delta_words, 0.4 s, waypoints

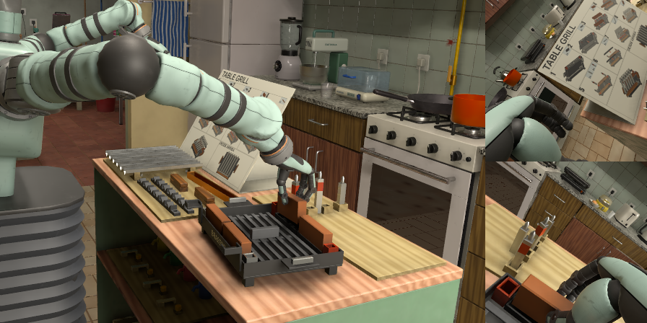R 118 377 1096, -4 99 16, 95 -2 31, 14, tips 13 25 105, 19 50 106, 4 52 105. L -255 223 1797, 0 100 -1, -100 0 -2, 40, tips 13 -13 104, 18 -65 105, 3 -66 105. Base. Camera 1340, 1 27 96, 100 -4 0

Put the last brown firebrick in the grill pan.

R left 1 down 7 away 2 close 14t502513496i499491497m500497498 L right 0 tipaway 0 open 1t500500500i500500500m500500500
